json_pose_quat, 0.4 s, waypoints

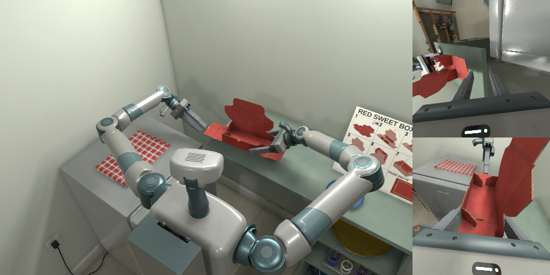R 617 115 85, -7 84 -54, 100 8 0, 103. L 596 428 51, 13 -76 -63, -4 64 -77, 46. Base. Camera -424 -481 1316, 54 47 -70, 58 -81 -9
{"right": {"position": [0.617, 0.115, 0.085], "rotation": [0.351, -0.595, -0.646, -0.324], "gripper": 0.103}, "left": {"position": [0.596, 0.428, 0.051], "rotation": [0.049, -0.046, 0.903, -0.425], "gripper": 0.046}, "base": [0.000, 0.000, 0.000]}

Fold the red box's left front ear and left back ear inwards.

{"right": {"position": [0.617, 0.116, 0.090], "rotation": [0.353, -0.595, -0.645, -0.325], "gripper": 0.099}, "left": {"position": [0.596, 0.429, 0.050], "rotation": [0.071, -0.009, 0.904, -0.421]}}
